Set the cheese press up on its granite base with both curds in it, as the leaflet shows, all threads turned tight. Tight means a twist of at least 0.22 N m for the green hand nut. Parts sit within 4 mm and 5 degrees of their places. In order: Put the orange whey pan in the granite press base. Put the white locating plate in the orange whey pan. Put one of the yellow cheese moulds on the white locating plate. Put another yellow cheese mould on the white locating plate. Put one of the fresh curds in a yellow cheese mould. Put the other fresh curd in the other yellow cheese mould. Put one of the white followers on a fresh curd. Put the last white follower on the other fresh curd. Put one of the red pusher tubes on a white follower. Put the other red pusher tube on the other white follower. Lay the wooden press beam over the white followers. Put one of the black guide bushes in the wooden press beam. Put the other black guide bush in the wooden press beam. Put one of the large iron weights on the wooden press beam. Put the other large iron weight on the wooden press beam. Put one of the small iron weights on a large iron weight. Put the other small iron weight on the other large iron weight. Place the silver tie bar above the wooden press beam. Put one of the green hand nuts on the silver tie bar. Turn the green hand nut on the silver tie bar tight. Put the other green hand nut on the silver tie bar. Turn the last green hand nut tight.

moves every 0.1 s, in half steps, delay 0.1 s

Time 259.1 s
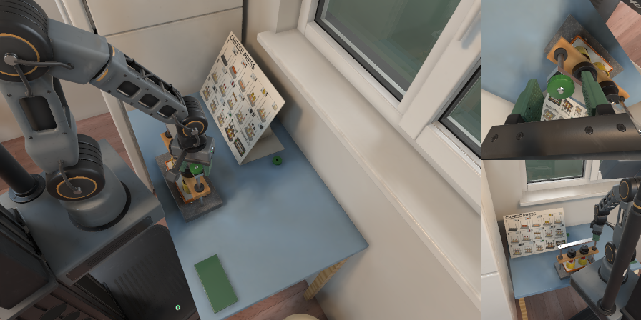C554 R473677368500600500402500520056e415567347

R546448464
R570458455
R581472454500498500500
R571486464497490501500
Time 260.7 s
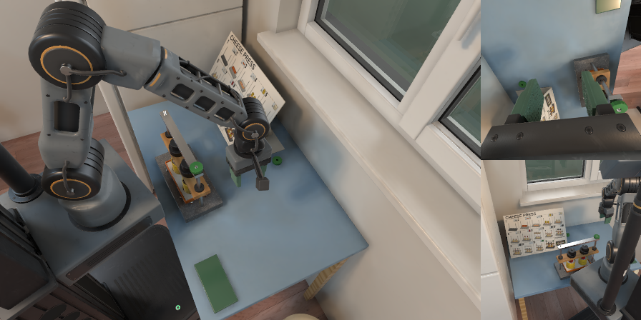C554 R508671357503600494412500452056e438572349

R522516510498462496500
R522516510497462498500
R521516512497462498500
R520516514498462496500
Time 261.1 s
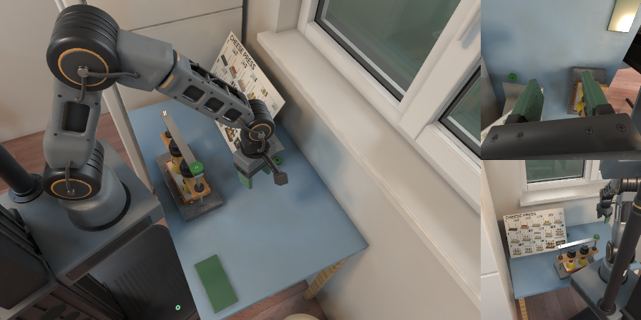C554 R513674359507600493430500429056e442574351

R518514513499464497500
R518516513499462497500
R518516513498462496500
R517516514498462496500
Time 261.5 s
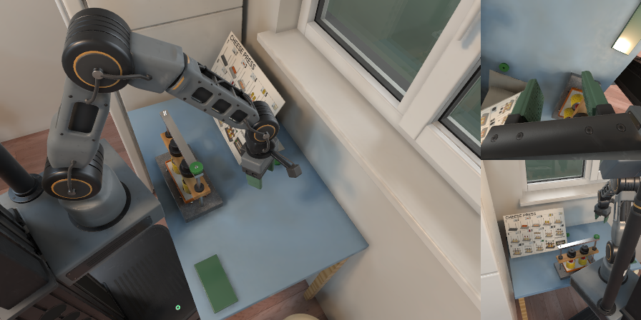C554 R517678361510599494452500412056e446575352

R516516516500462496500
R516516516500462496500
R514516515500464496500
R513516517500462496500
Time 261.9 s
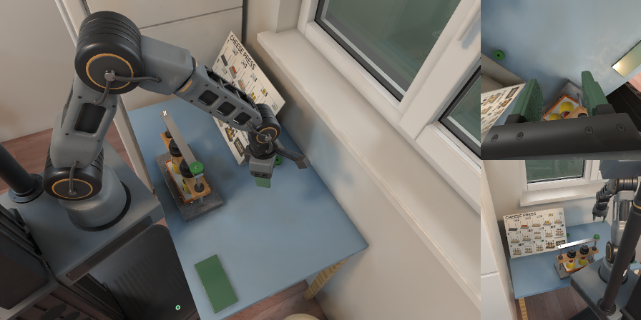C554 R521681365515599497479500402056e449577353

R513518517499462497500
R513518517499462497500
R512516519500462496500
R512516519500462496500
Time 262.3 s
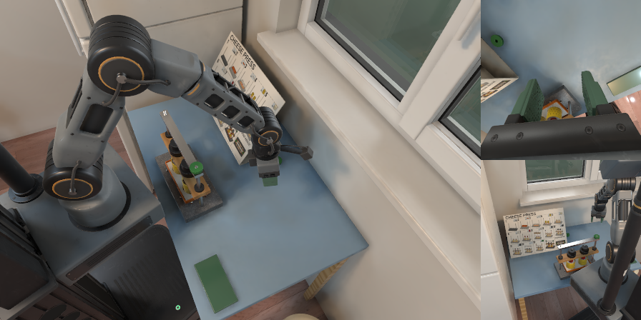C554 R524685368517599501507500400056e453579354

R511516518502464497500
R512516519502462497500
R511518518502462497500
R510518519502462497500
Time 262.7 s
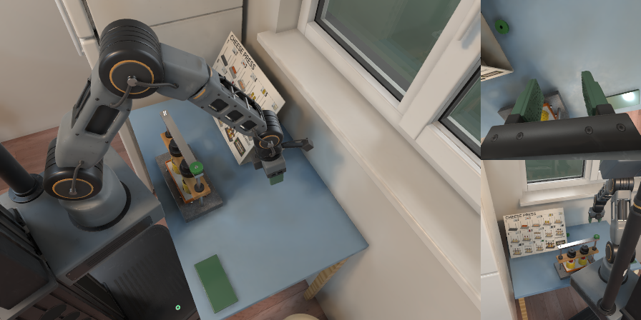C554 R526689372519598507535500406056e456582355

R510518519502462497500
R510516519502462497500
R509516521502462497500
R509516521505462496500
